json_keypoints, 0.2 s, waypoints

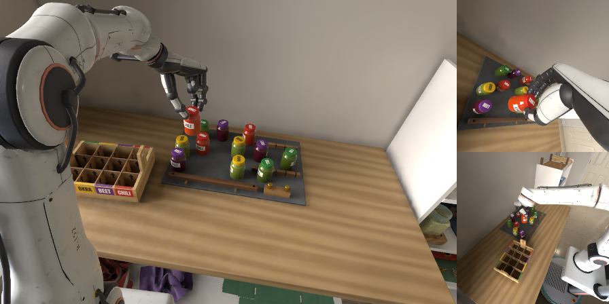R 653 -63 278, -15 -30 -94, 89 -46 1, 35, tips 22 37 176, 33 93 178, 8 93 178, -15 61 80, -31 59 72. Base. Camera -43 -206 743, 74 2 -67, 9 -99 7
{"arm": {"points": [671.1, -26.3, 391.2, 629.1, -50.0, 278.0, 677.7, -75.1, 278.4], "thumb": [21.6, 36.8, 176.3], "index": [33.4, 93.1, 178.0], "middle": [8.4, 92.5, 177.8], "ring": [-14.6, 61.1, 79.5], "little": [-31.2, 59.3, 72.0]}, "base": [0.0, 0.0, 0.000]}

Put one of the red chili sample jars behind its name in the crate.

{"arm": {"points": [646.8, 24.8, 394.4, 613.4, -5.3, 281.3, 650.8, -19.8, 281.3], "thumb": [23.6, 62.9, 169.2], "index": [31.4, 78.7, 173.7], "middle": [8.6, 80.1, 173.4], "ring": [-14.9, 61.6, 79.2], "little": [-30.3, 58.8, 72.4]}, "base": [-0.1, 0.0, 0.000]}
